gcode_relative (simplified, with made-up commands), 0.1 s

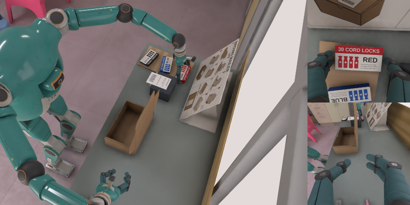R 608 -286 183, 1 83 -56, 100 -2 0, 36, tips 0 -28 146, 12 26 146, -12 26 146. L 664 436 25, 24 1 -97, -2 -100 -2, 123, tips 0 71 146, 12 -70 147, -12 -70 146. Base. Camera 813 -632 1358, -14 52 -84, 93 36 6

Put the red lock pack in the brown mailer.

T1 G91 G1 X0.0 Y0.0 Z0.0 A0.0 B0.0 C0.0 S36.1
T2 G91 G1 X0.0 Y0.0 Z0.0 A0.0 B0.0 C0.0 S114.4
T2 M100 (middle) 0.0 1.3 -0.1
